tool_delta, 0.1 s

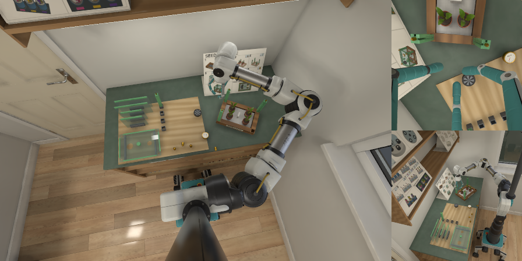R 128 788 536, 1 100 2, -72 2 -70, 33, tips 0 -34 199, 15 9 199, -16 9 199. Base. Camera 1031, 0 93 36, 100 0 0

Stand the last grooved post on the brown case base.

R446550498499500514499i500500500m500500500 B500500500
